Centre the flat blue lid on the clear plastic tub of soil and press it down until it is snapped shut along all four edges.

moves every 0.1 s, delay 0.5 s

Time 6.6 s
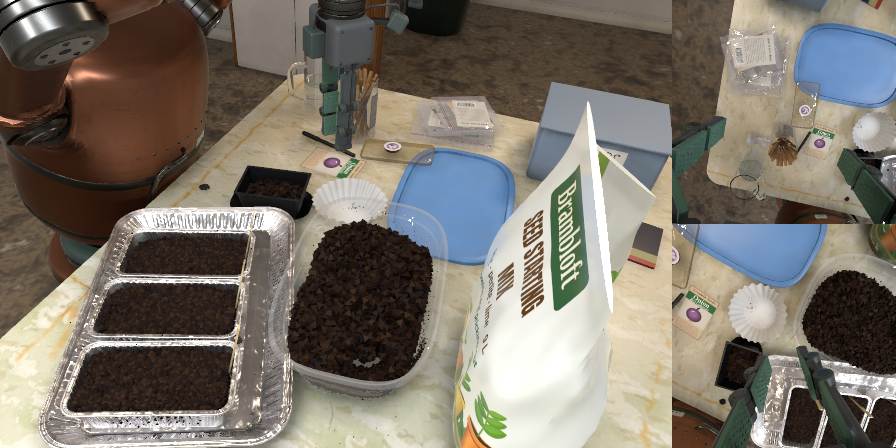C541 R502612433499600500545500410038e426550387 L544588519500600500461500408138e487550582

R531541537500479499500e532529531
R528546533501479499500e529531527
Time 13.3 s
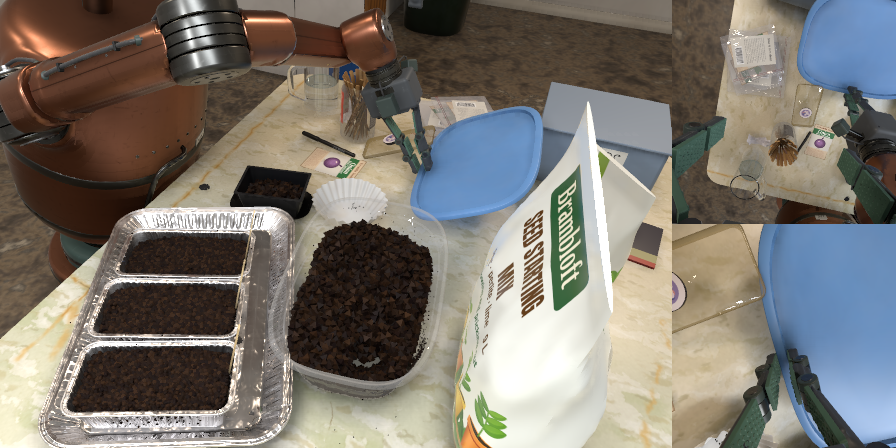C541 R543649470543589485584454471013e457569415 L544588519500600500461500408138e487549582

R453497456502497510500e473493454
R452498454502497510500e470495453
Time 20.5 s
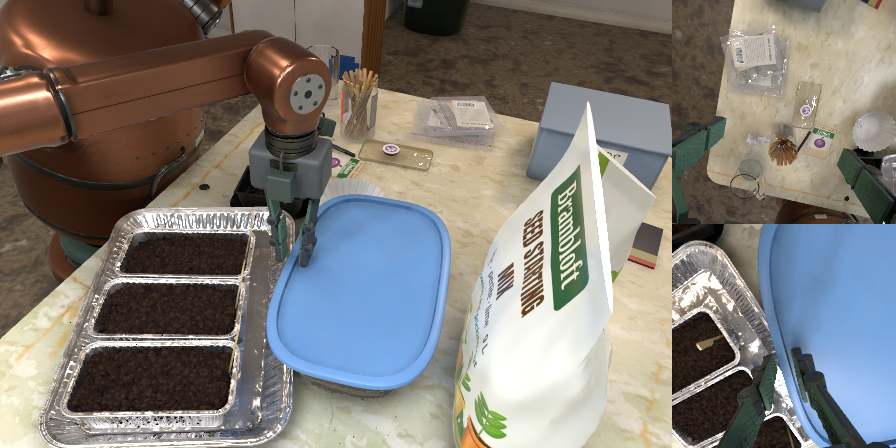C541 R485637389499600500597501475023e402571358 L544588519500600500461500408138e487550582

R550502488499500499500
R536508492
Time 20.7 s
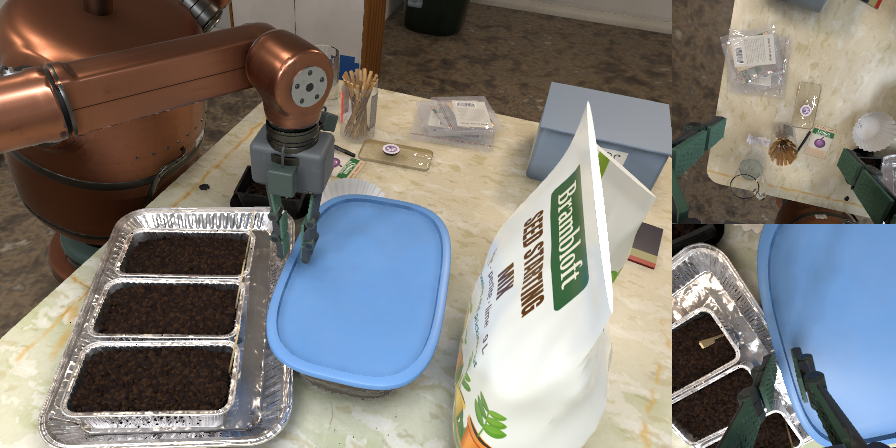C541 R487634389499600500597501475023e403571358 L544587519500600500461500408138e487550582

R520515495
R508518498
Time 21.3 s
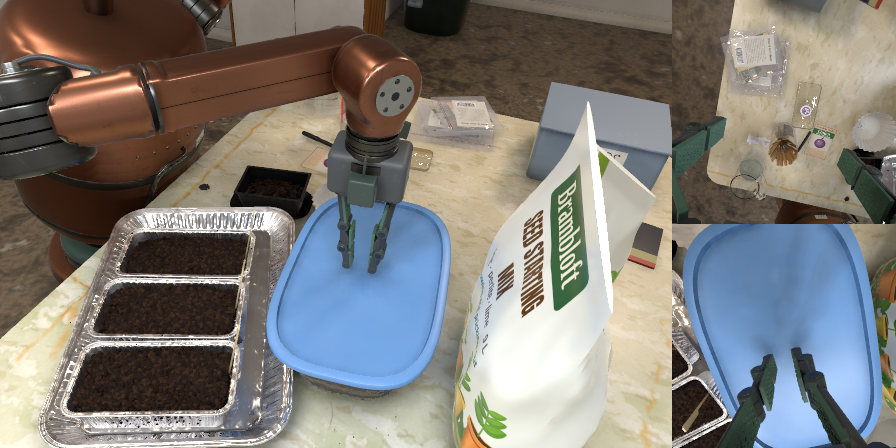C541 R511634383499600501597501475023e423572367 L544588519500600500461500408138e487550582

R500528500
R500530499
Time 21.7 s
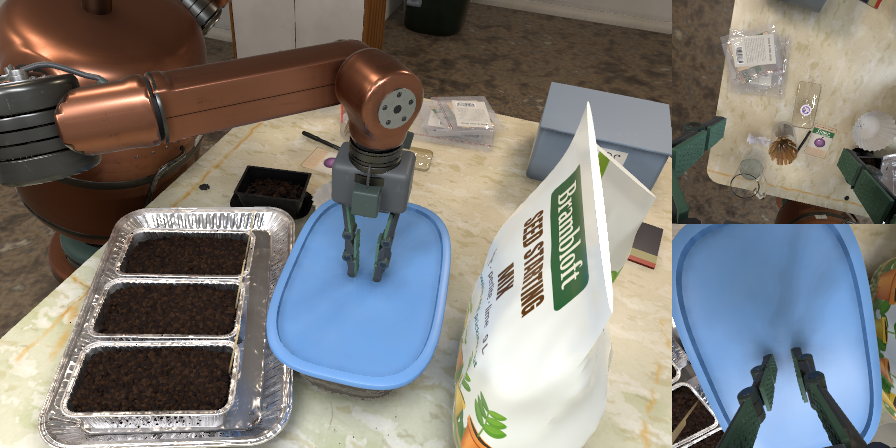C541 R512637383500600500597500475023e424574367 L543587519500600500461500408138e487550582

hold
R500526499
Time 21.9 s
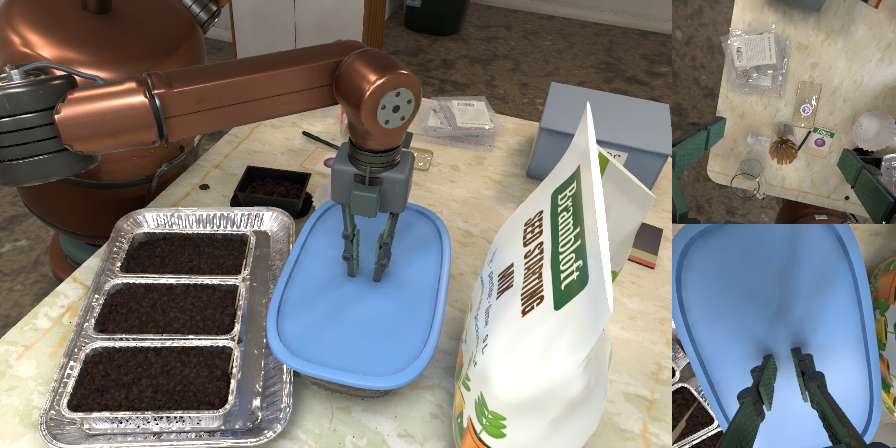C541 R512637383501600500597499475024e424575366 L543587519500600500461500408138e487550582

R500521499e499502499
R500513500
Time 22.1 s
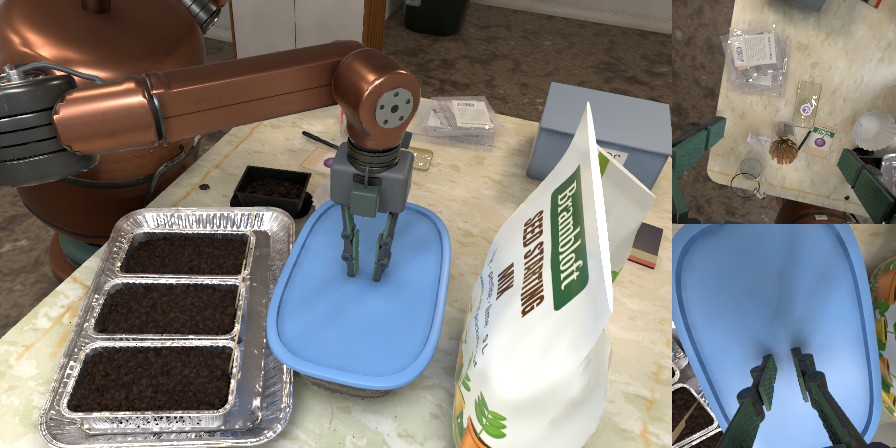C541 R512637383501600499597499475024e424575366 L543587520500600500461500408138e487550582

R500503500
R500496500500500500497
R500490500500500500490
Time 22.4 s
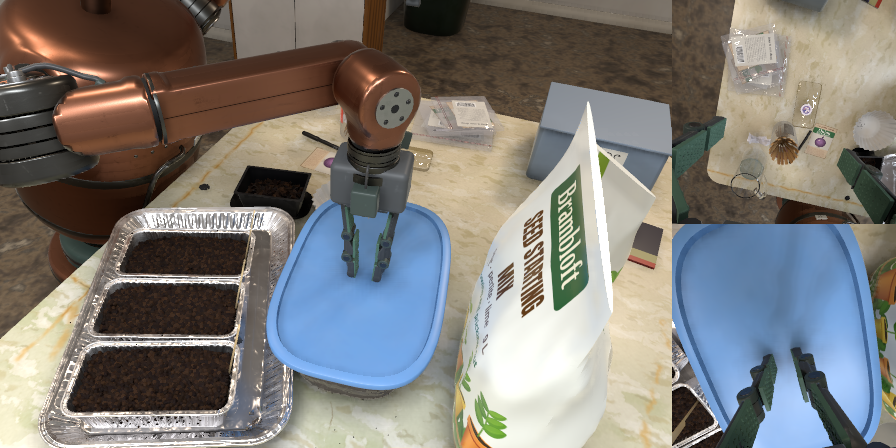C541 R512637383501600500597499475024e424575366 L543587520500600500461500408138e487550582

R500488500
R499491500500500500507
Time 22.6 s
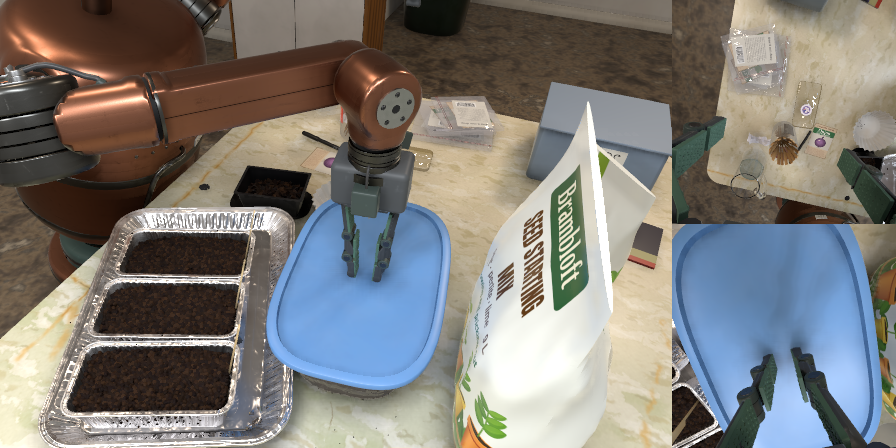C541 R512637383501600500597499475024e424575366 L543588520500600500461500408138e487550582

R499497500
L500501500
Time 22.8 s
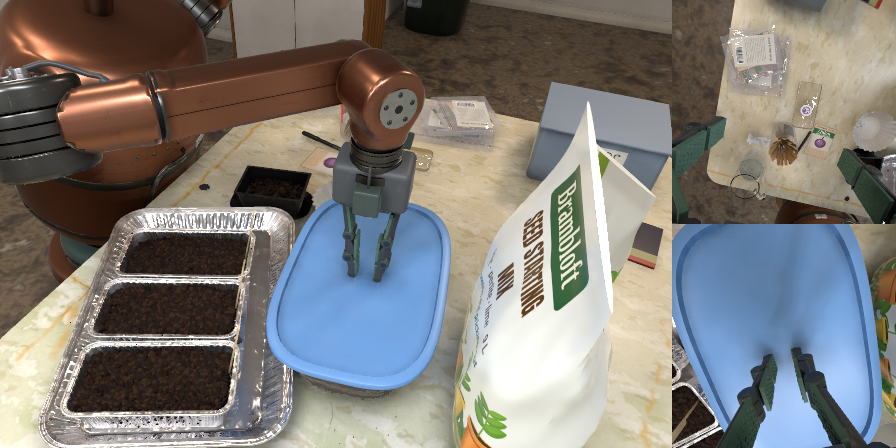C541 R512637383500600500597500475023e424574367 L544588519500600500461500408138e487550582

hold
hold
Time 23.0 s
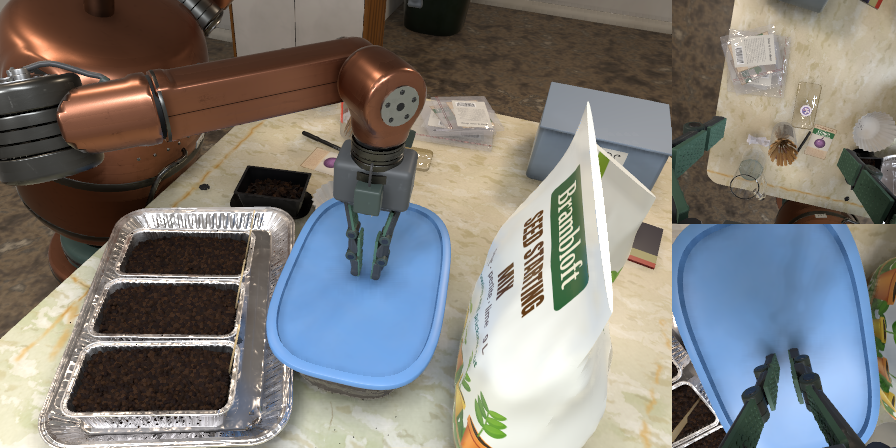C541 R512637383500600500597500475016e424574367 L544588519500600500461500408138e487550582

hold
hold
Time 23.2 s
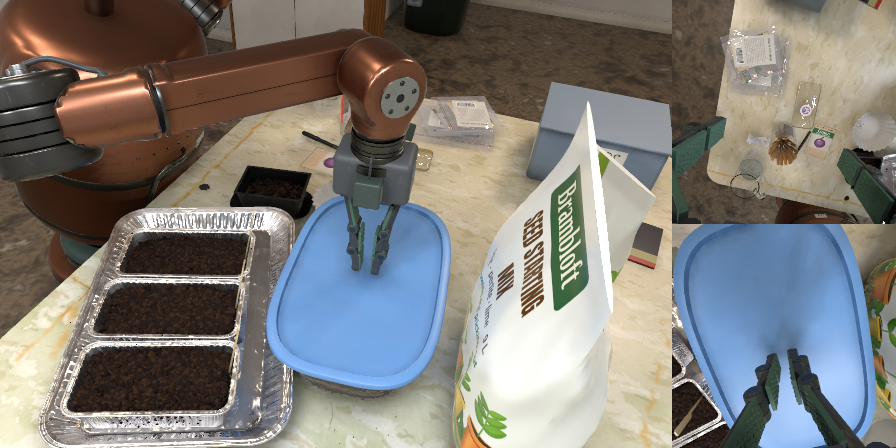C541 R512634383500600500597500475014e424573367 L544587519500600500461500408138e487550582

R499495501500500500540
R497488502500500500540
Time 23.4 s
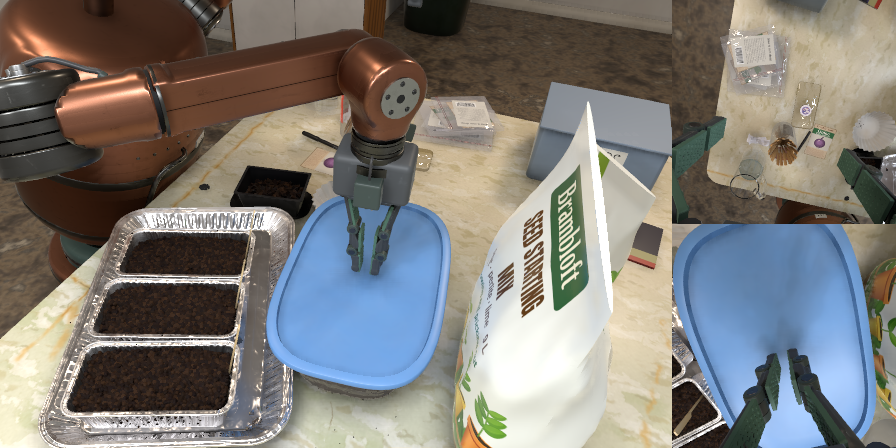C541 R512634383500600500597500475014e424573367 L544587519500600500461500408138e487550582

R494477503500500499540
R490468504500500499540e493486502
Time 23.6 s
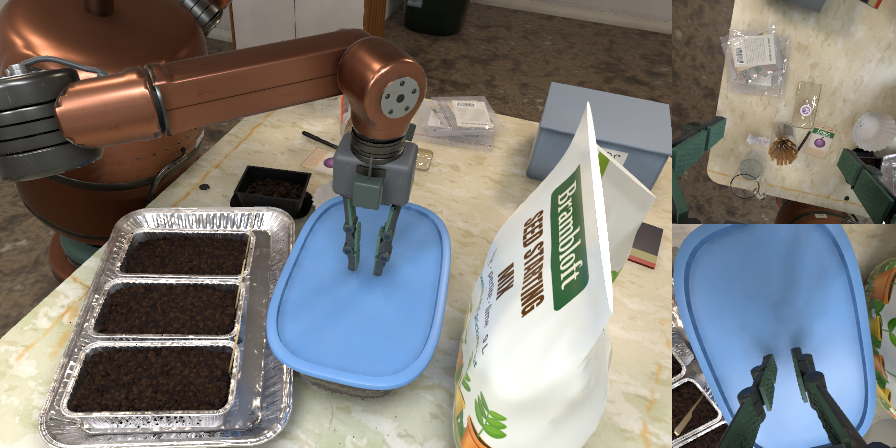C541 R512634383500600500597500475023e424573367 L544587519500600500461500408138e487550582

R485459506500500500540e488482503
R481454508500500500539e487479504
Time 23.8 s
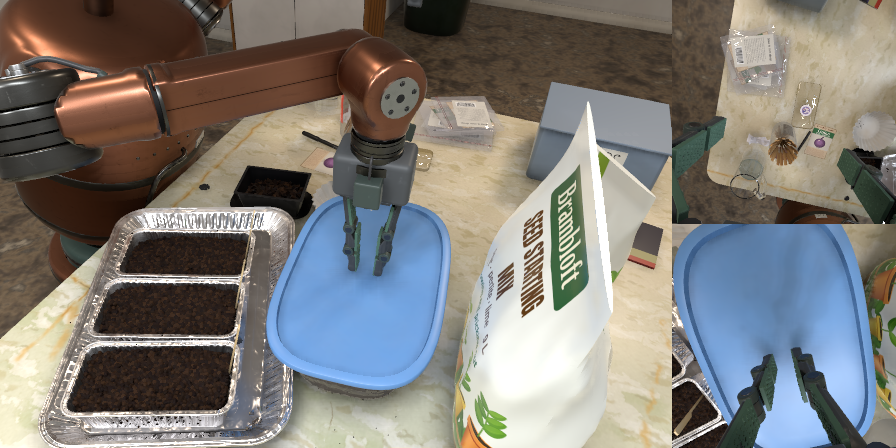C541 R512634383500600500597500475024e424573367 L544587519500600500461500408138e487550582

R476452510e484479503
R474453510
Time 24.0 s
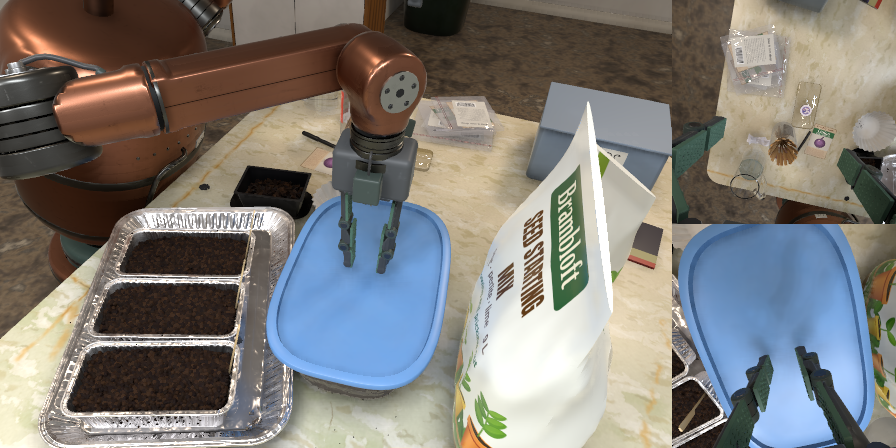C541 R512633383500600500597500475034e424573368 L544587519500600500461500408138e487550582

R475457510
R478463509
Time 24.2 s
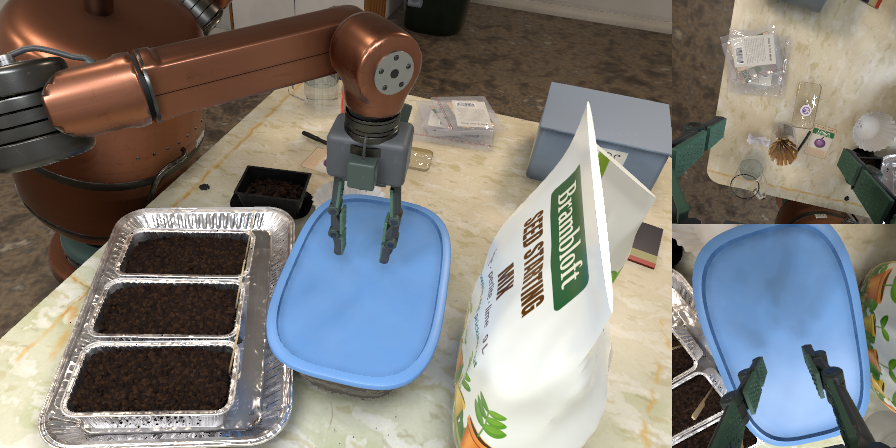C541 R510626384500600500597500475056e422571368 L544587519500600500461500408138e487550582

R484473507
R489482504
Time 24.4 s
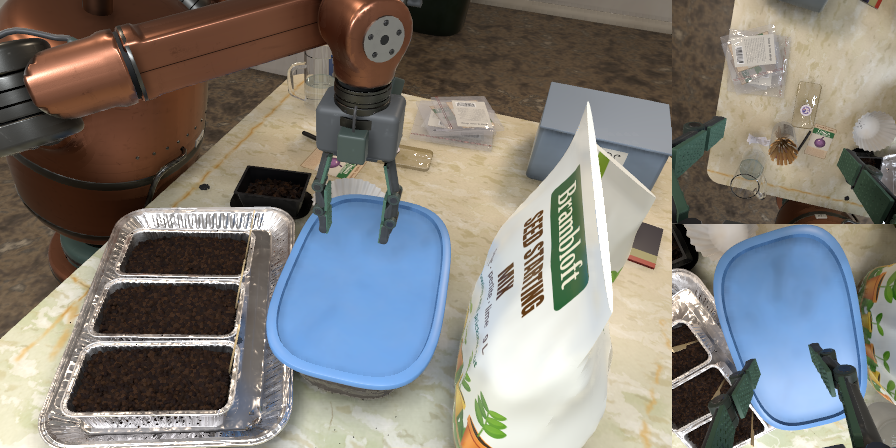C541 R507620385500600500597499475069e420567368 L544587519500600500461500408138e487550582

R494491503
hold
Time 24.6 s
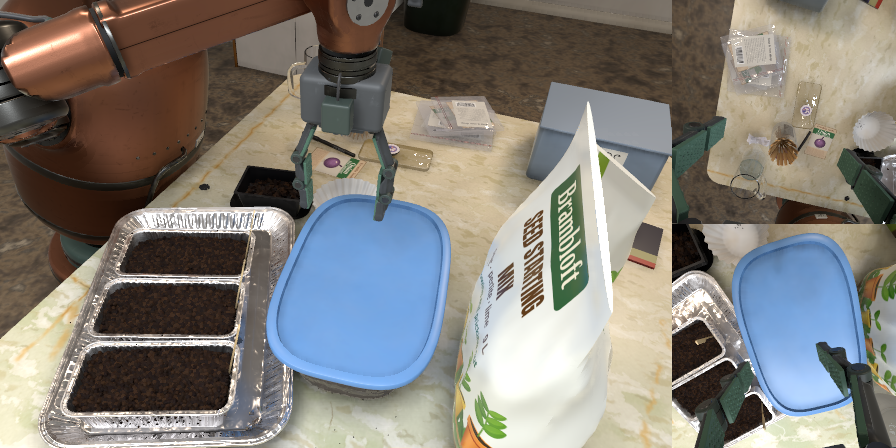C541 R503611387501600500597499475087e416563368 L544588519500600500461500408138e487550582

hold
R500500500
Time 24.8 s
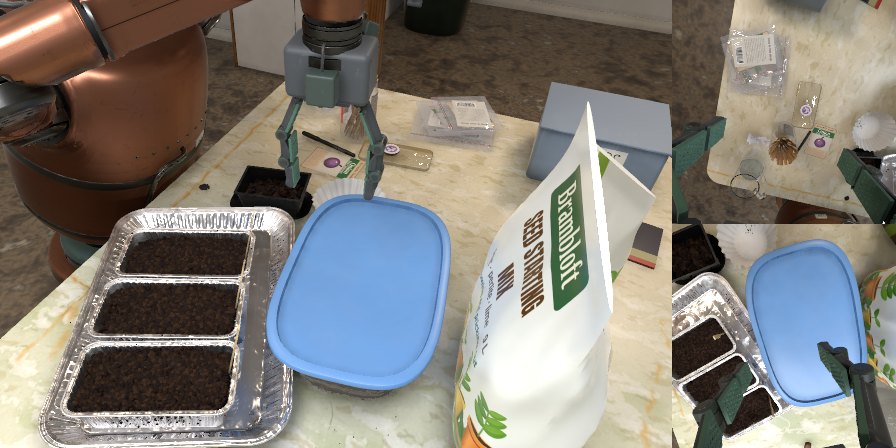C541 R498603389501600500597499475090e414561369 L544587519500600500461500408138e487550582

hold
hold
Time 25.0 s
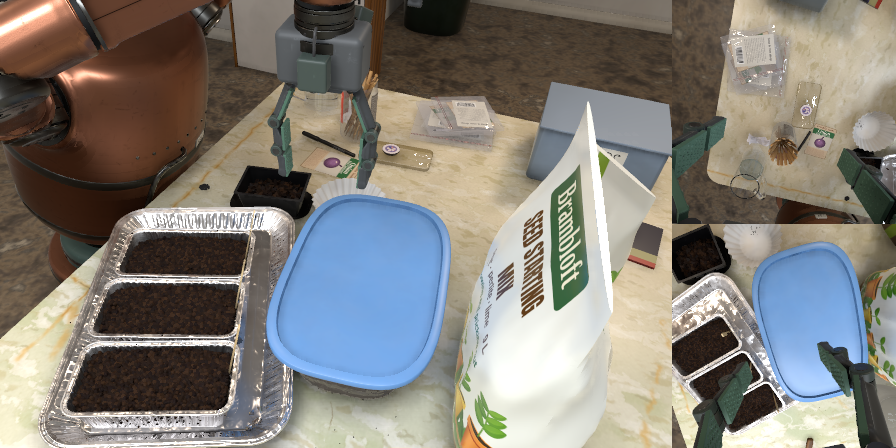C541 R496600389501600500597499475090e413560369 L544588519500600500461500408138e487550582

hold
hold
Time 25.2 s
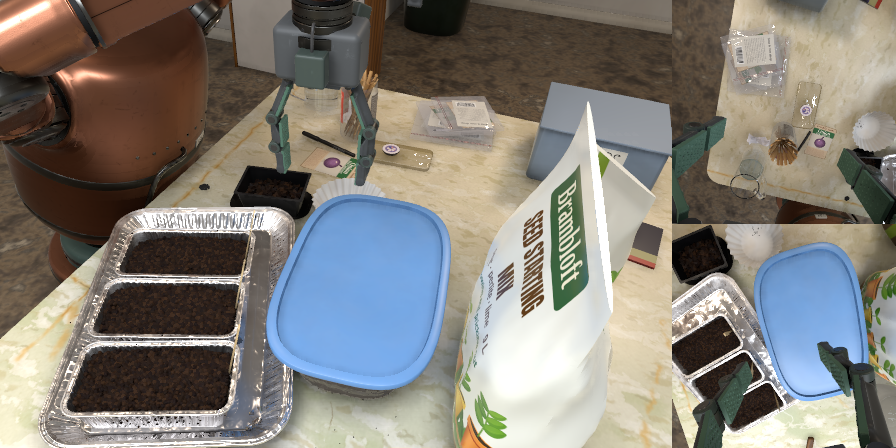C541 R496599390501600500597499475090e412559369 L544588519500600500461500408138e487550582

hold
hold
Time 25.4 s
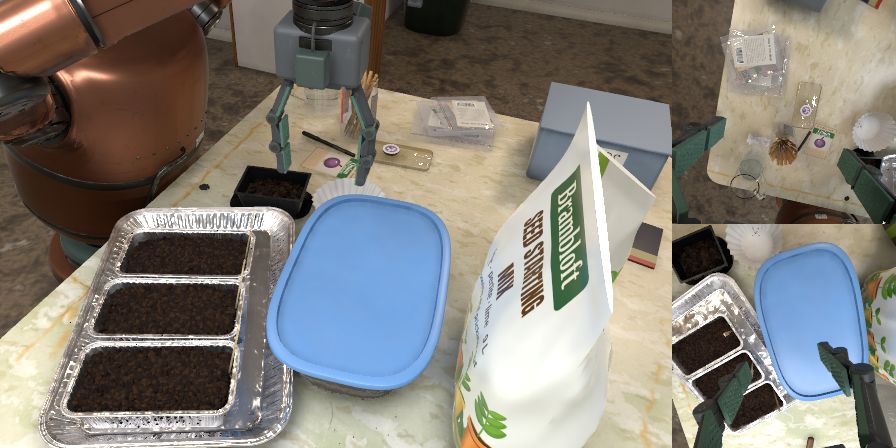C541 R496599390500600500597500475090e412559369 L544588519500600500461500408138e487550582

hold
hold
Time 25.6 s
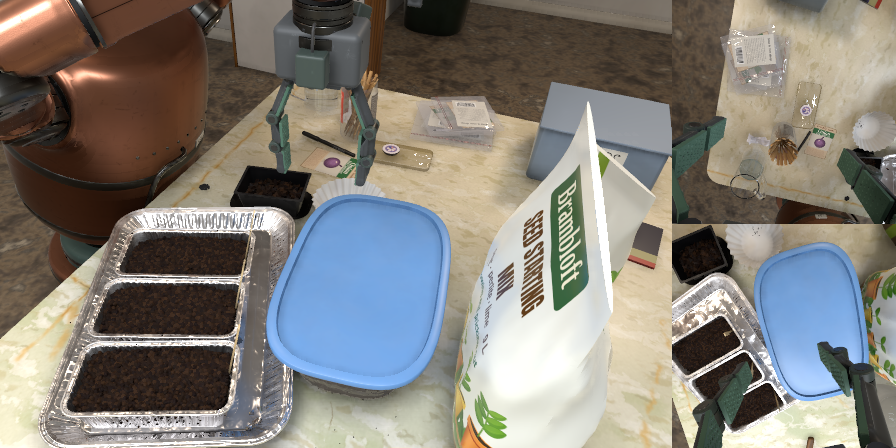C541 R496599390500600500597500475090e412559369 L544588519500600500461500408138e487550582

hold
hold
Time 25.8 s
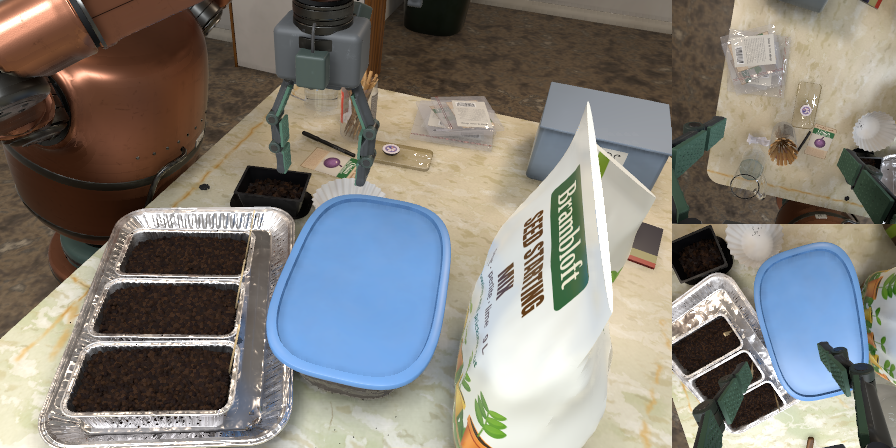C541 R496599390500600500597500475090e412559369 L544588519500600500461500408138e487550582

done
